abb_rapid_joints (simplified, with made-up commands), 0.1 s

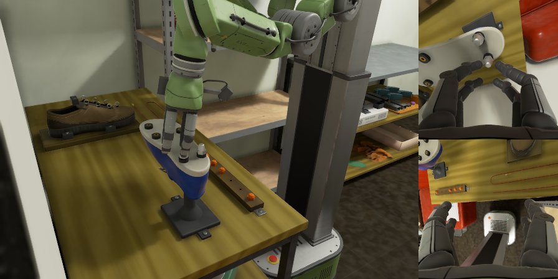R joints 15 -37 35 136 144 151 -149, 344 -163 268, 37 32 -87, 0 -94 -34, 126, tips 18 -74 147, 18 74 147, -18 74 147, -18 -74 147. L joints 15 27 29 52 142 124 11, 643 322 208, 17 -6 -98, 38 92 1, 21, tips 18 19 147, 18 -18 146, -18 -18 146, -18 17 146. Torso joints 821. Base. Camera 872 879 538, -43 -77 -47, -88 47 2
T_ROB_R: MoveAbsJ [15.1,-36.7,34.6,135.8,143.7,150.6,-148.6], v10, fine, tool0;
T_ROB_R: g_MoveTo 126.1;
T_ROB_R: Set_thumb [18.4,-73.8,146.7];
T_ROB_R: Set_index [18.4,73.6,146.7];
T_ROB_R: Set_middle [-18.4,73.6,146.7];
T_ROB_R: Set_ring [-18.4,-73.6,146.7];
T_ROB_L: MoveAbsJ [14.9,27.3,29.0,52.3,142.3,124.5,10.5], v10, fine, tool0;
T_ROB_L: g_MoveTo 20.7;
T_ROB_L: Set_thumb [18.3,18.6,146.5];
T_ROB_L: Set_index [18.4,-18.1,146.4];
T_ROB_L: Set_middle [-18.4,-17.6,146.2];
T_ROB_L: Set_ring [-18.4,17.5,146.0];
Set_torso [820.9];
Set_base [0.0,0.0,0.0];

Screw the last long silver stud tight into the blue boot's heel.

T_ROB_L: MoveAbsJ [13.8,26.9,26.8,56.2,138.6,123.5,37.8], v200, fine, tool0;
T_ROB_L: g_MoveTo 21.2;
T_ROB_L: Set_thumb [18.3,18.8,146.6];
T_ROB_L: Set_index [18.4,-19.0,145.9];
T_ROB_L: Set_middle [-18.4,-18.5,146.7];
T_ROB_L: Set_ring [-18.4,18.4,146.5];
Set_base [0.2,0.0,0.0];
